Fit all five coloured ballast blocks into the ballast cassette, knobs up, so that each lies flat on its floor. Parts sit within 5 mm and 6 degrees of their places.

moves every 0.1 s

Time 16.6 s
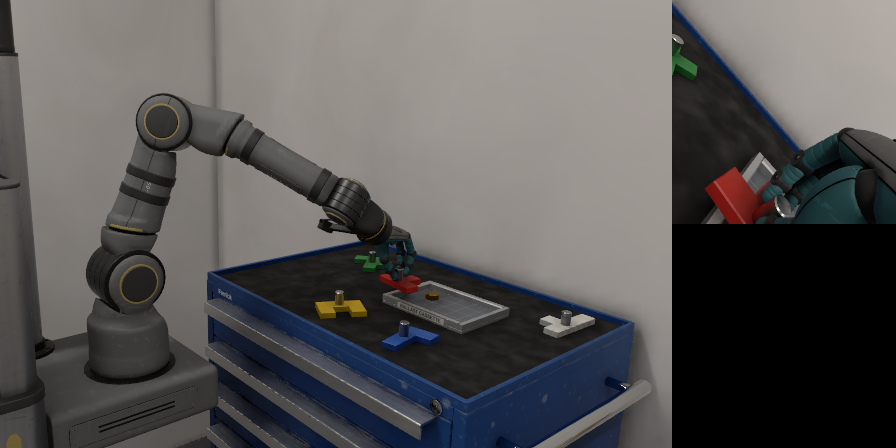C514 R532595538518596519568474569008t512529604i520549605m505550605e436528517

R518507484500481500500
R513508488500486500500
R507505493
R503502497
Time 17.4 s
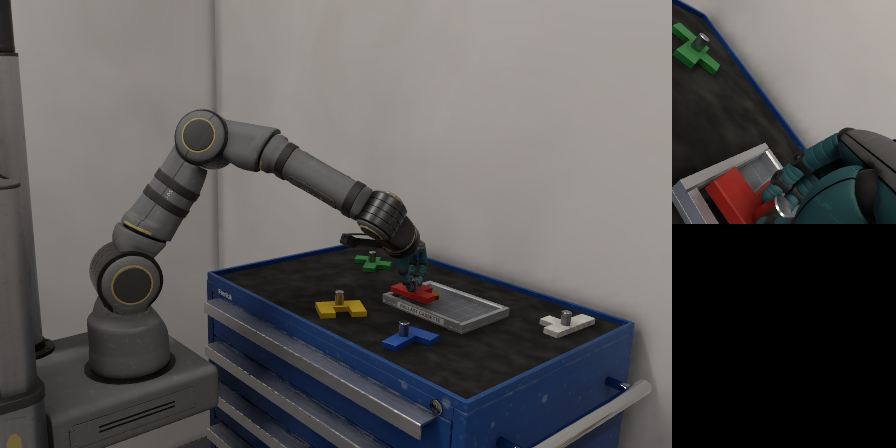C514 R537598534514597522552474581008t512529604i520549605m505550605e448534520

R499499503499508500500
R499499503
R499500502499504499500
R500502501
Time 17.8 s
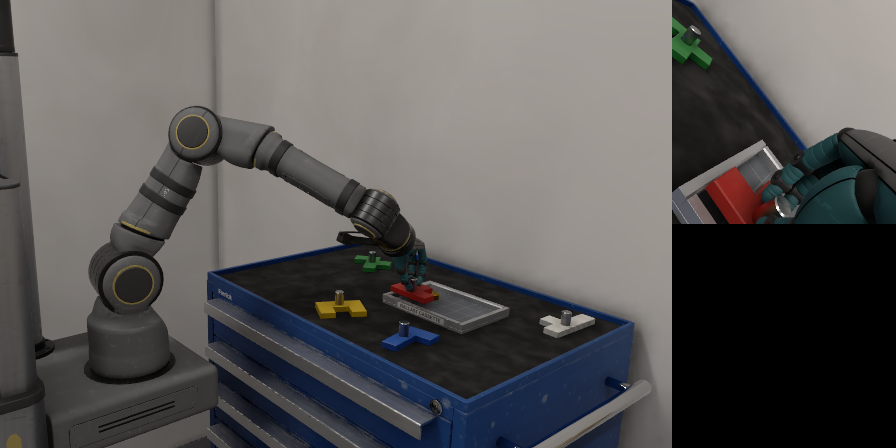C514 R537598535516597520558475577008t512529604i520549605m505550605e446532520

R500504500
R500506500
R500507500
R500507500
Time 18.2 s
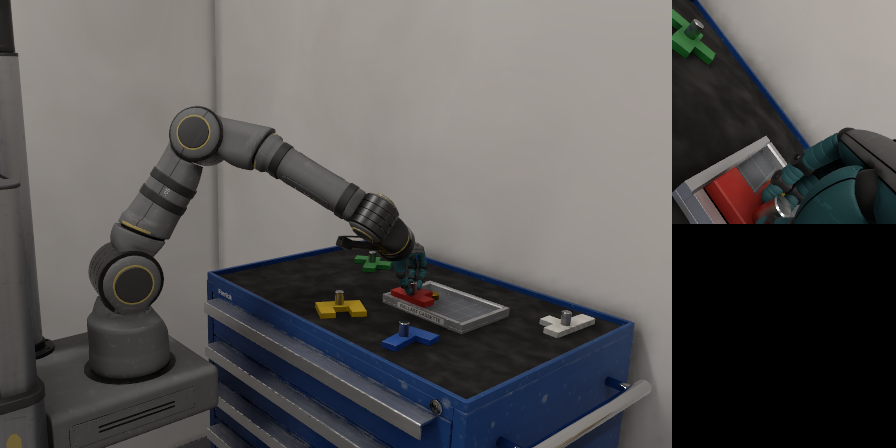C514 R537600535516597519558475578008t512529604i520549605m505550605e446532520

R500506500
R500504500
R500502500
hold
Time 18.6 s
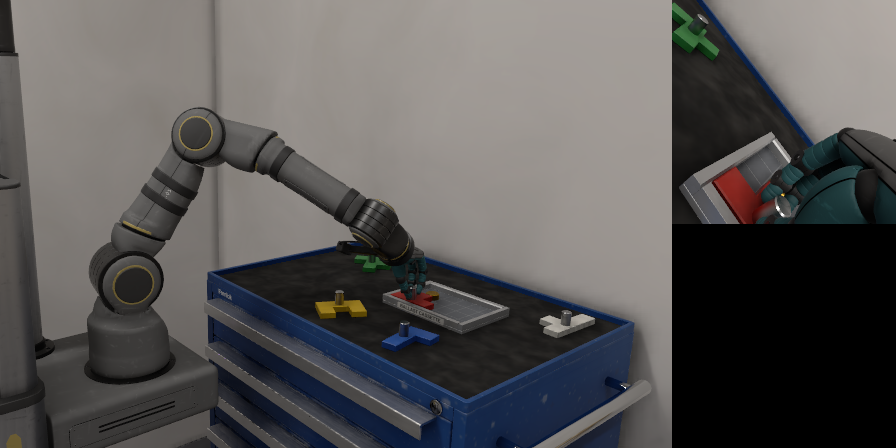C514 R537602535516597519558475577010t513528604i521550605m505551606e447533520

hold
hold
Rt502513496i499494498m500495498
Rt501504499i500498500m500498500
Rt500499500i500501500m500501500
Rt500499500i500501500m500501500
Rt500498500i500502500m500502500
Rt500498500i500502500m500502500
Rt500496500i500504500m500504500
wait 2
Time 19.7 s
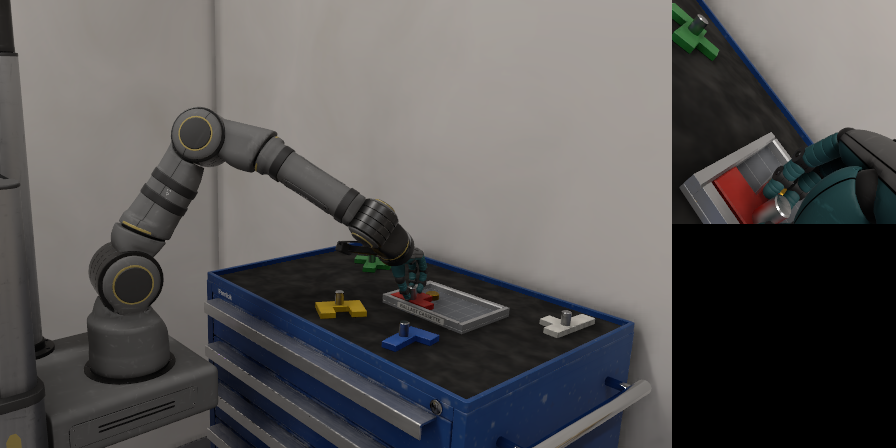C514 R537602535516597519558475577018t512524605i521554605m505555606e447533520

hold
R500500501
Ri499501500
hold
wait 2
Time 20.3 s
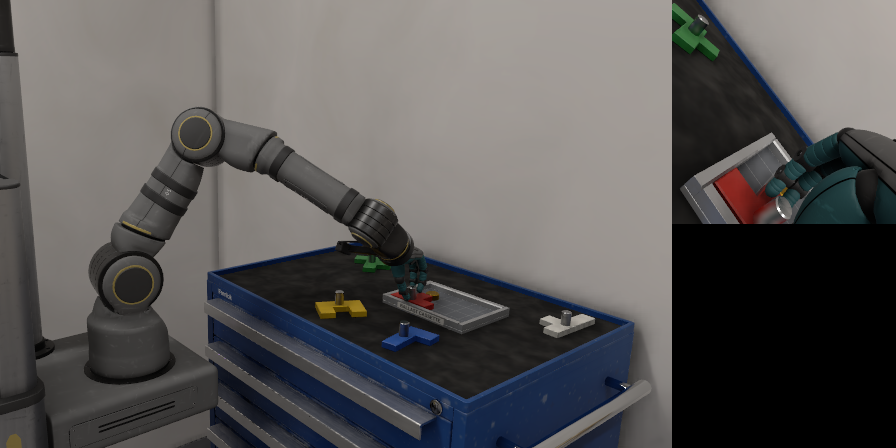C514 R537602535516597519558475577021t512523604i520556605m505556606e446533520

R500491498500501500500
R499482495500502500500t501497500i500502500m501502500
R497473485501506500500t501496500i500503500m501503500
R494471473502510500500
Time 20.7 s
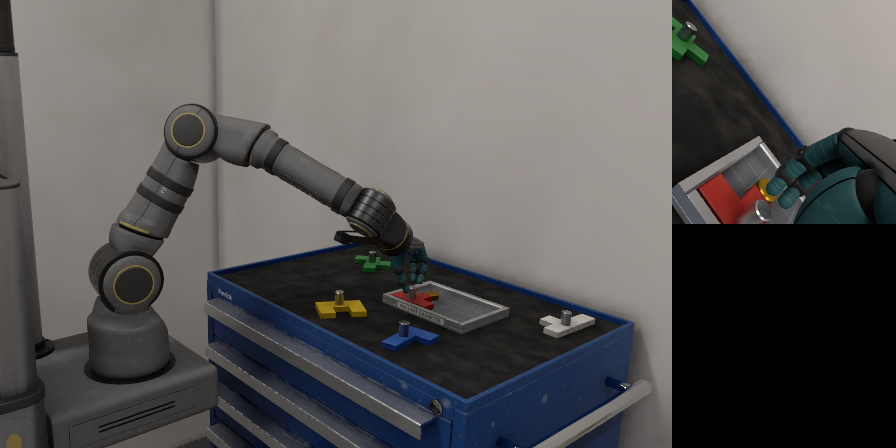C514 R536596532517597519561474575025t513520604i520558605m506558606e444531519

R491476456502515499500t500498500
R487484444502519498500
R486495437502522498500
R486503438502522498500
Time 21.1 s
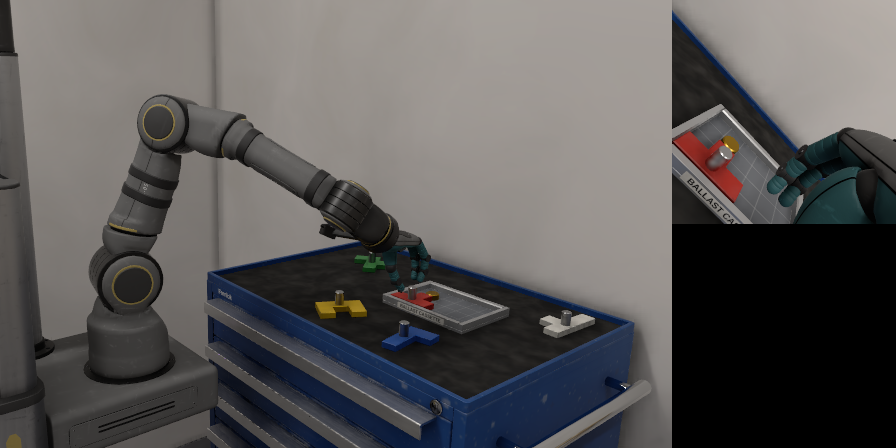C514 R533591513523596518576471559027t513519604i520559605m506559606e436527513

R488510444502520499500
R490513454501517499500
R493514468501512499500
R496513479500508499500
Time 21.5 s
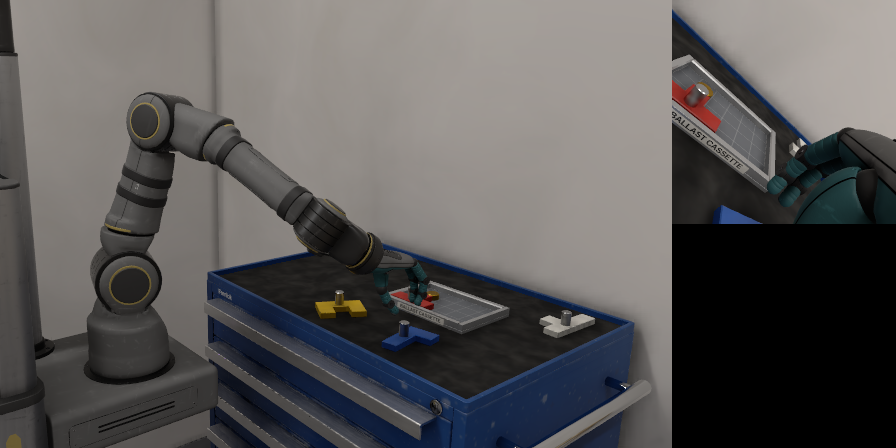C514 R530595498528595515585468543027t513519604i520559605m506559606e433526509

R498509490
R500505496
hold
hold
hold
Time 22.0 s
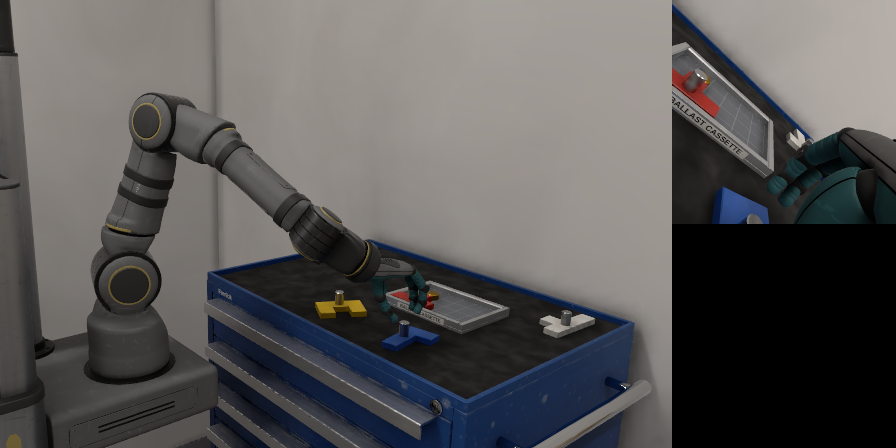C514 R530597496528595514586468541027t513519604i520559605m506559606e434526509

R500505500
R500510500
R500515501
R501515501t500503500i500497500m500496500
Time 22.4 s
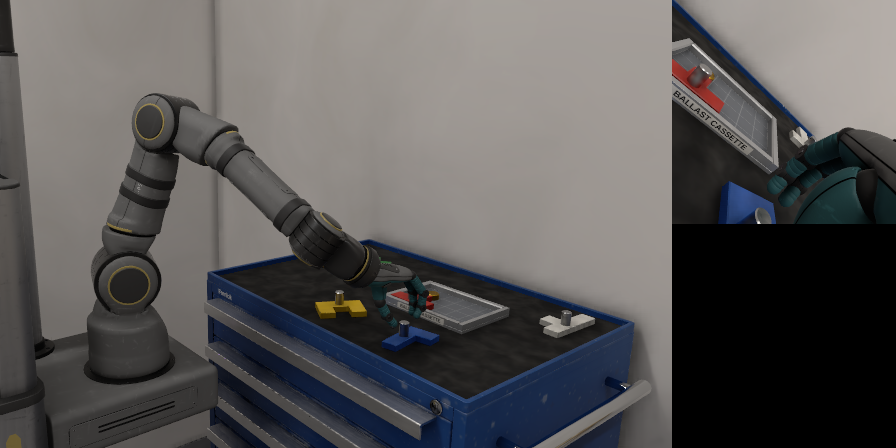C514 R530600496528595514586468541027t513519604i520559605m506559606e435527510

R501513501t500505500i500495500m500494500
R501509501t500505500i500495500
R500505501t500505500i500494500m500494500
Rt500504500i500494500m500494500
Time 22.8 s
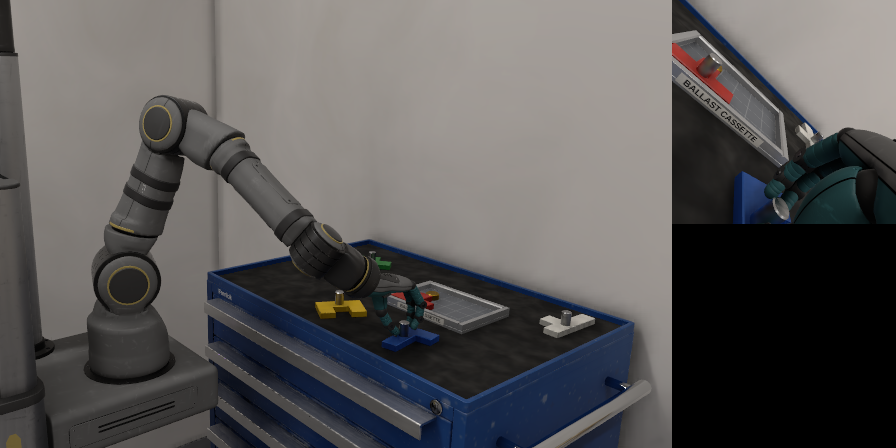C514 R530603496528595514586468541016t513524604i520554606m506553606e437527510

R500501500t500504500i500494500m500494500
Rt500504500i500495500m500499499
Rt500505499i500497499m499496498
Rt501511496i499495497m499493496
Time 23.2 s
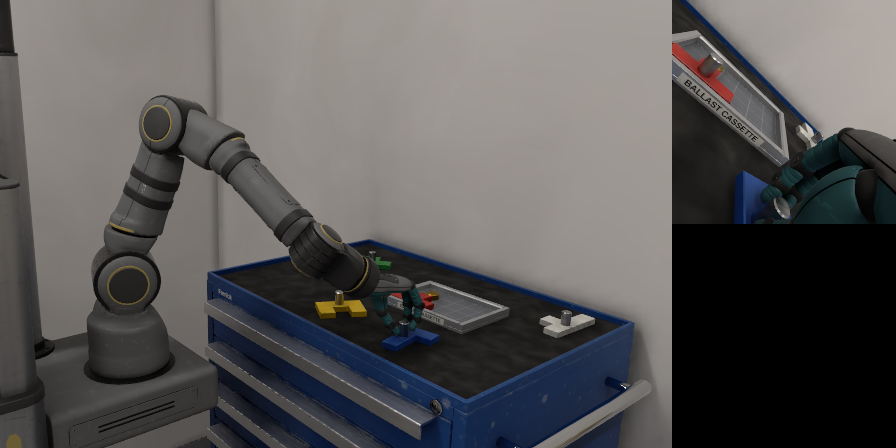C514 R530603496528595514586468541011t513527605i520550606m506551606e437527510

Rt501517493i498492496m499489495
Rt501511496i499495498m500493497
R501498500t501510497
R501495500
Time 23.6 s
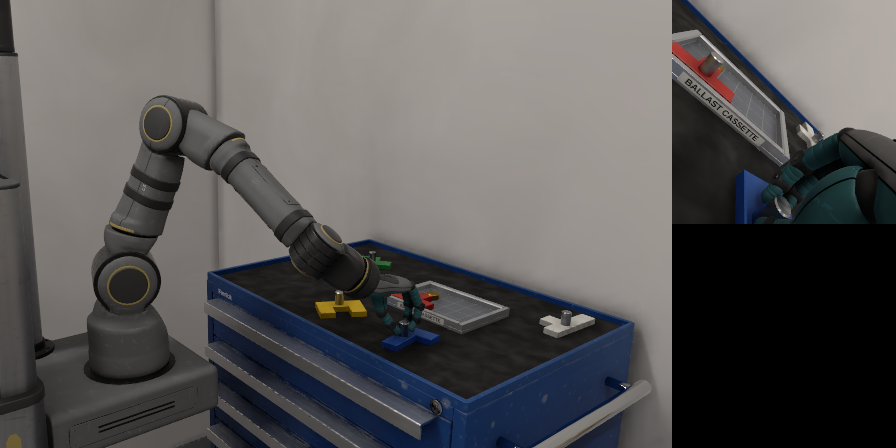C514 R530603496528595514586469541009t513528604i520549605m506550606e437528510

R501490500t500510497
R500485500t500511496m499493497
R500481501t501513496i499494498m499492497
R500477501t501515495i498493498m499491496
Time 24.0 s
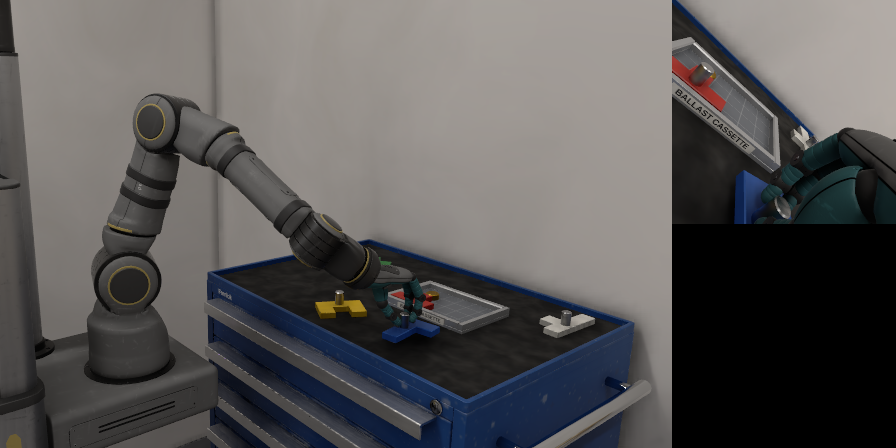C514 R530599496528595514586469541009t513528604i520549605m505550606e435527510

R500478500i498493497
R500481499t501517494i498492497m499490495
R500488500
hold
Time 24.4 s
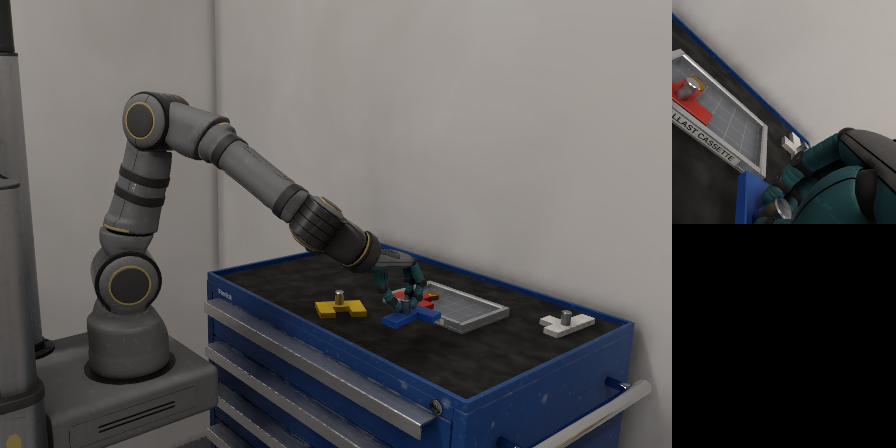C514 R530593496528595514586469541008t513528604i520548605m505549605e431526508

hold
hold
R502493505
R504487511500501500500
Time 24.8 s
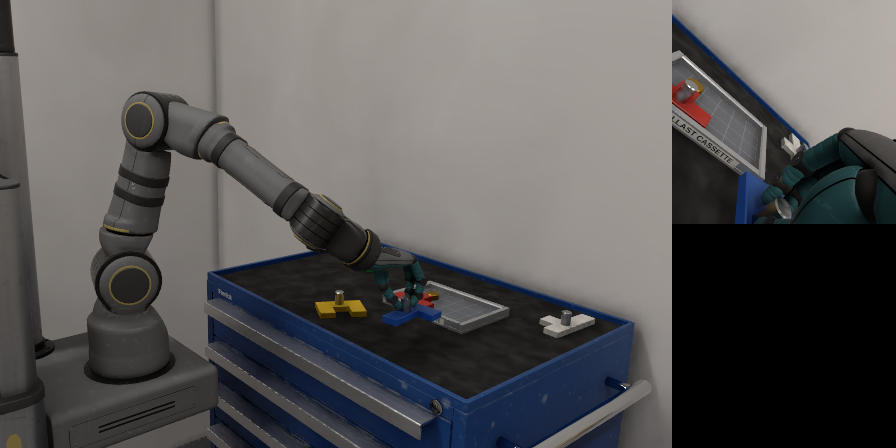C514 R530592497528595514586469541008t513528604i520548605m504549605e431526508

R507483522500502500500
R509483532
R512485544499503500500
R515486553499504499500
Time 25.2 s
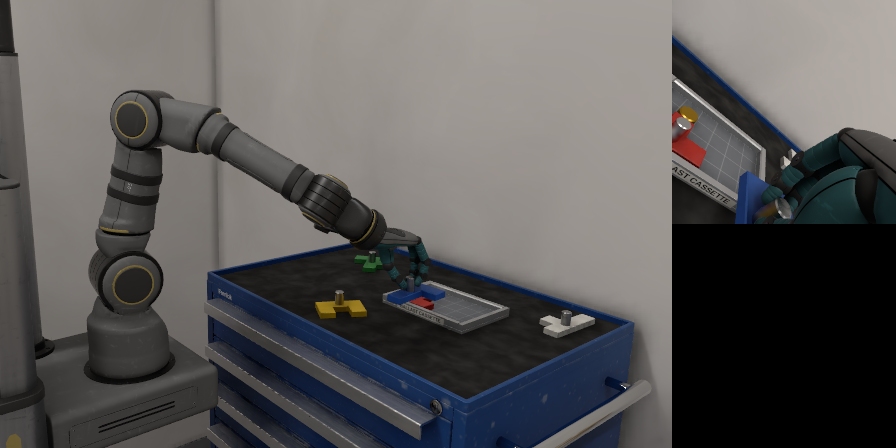C514 R533587508528595512587469539008t513528604i520548605m504549605e427525508

R517489559499505499500
R517493561499504499500
R518498562499504500500
R517503562499504500500
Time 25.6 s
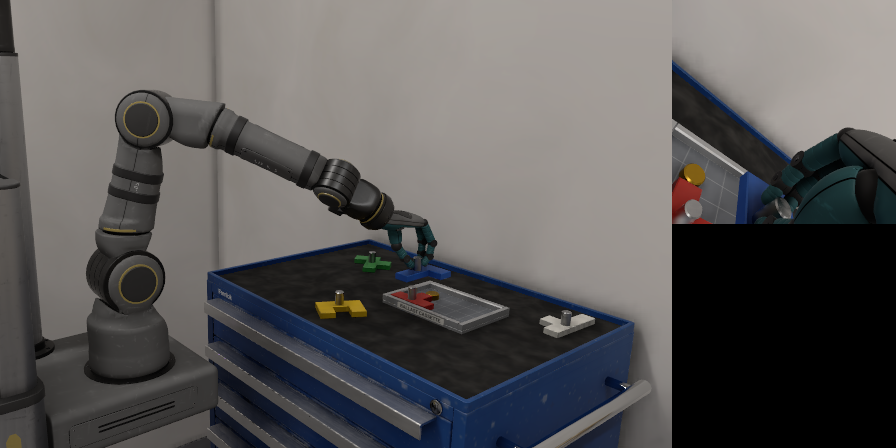C514 R538585529529595509589470534008t513528604i520548605m504549605e427525511

R517509559500504500500t500516494
R515516554500504499500
R512522542
R508524531500502499500
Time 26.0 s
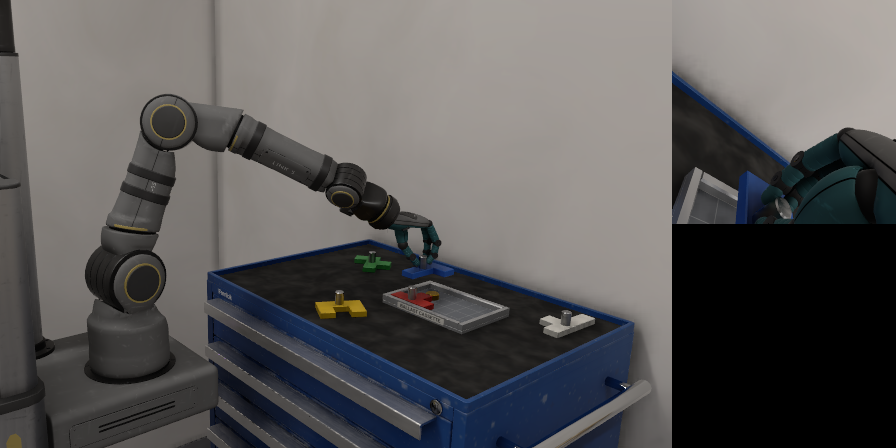C514 R543591547530595508590469531008t513528604i520548605m504549605e433527520

R504523517
R502518508500501500500
R501511502
hold
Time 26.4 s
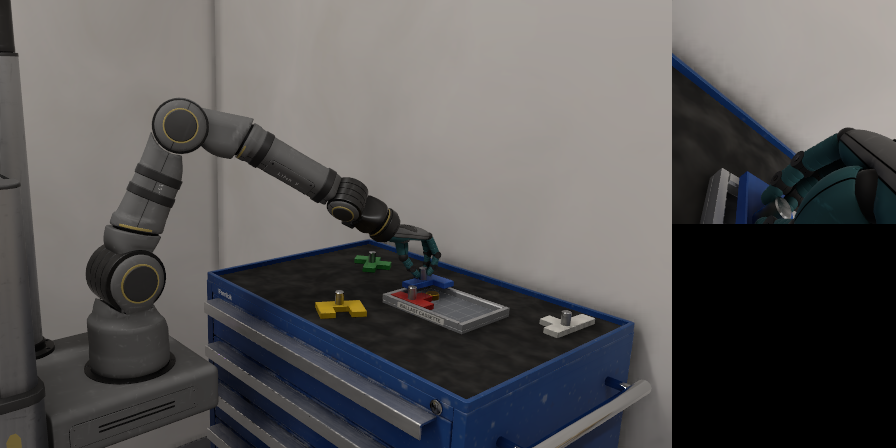C514 R543597550530595508590470530008t513528604i520548605m504549605e436529522

R500500500
hold
hold
R499500499501499500500
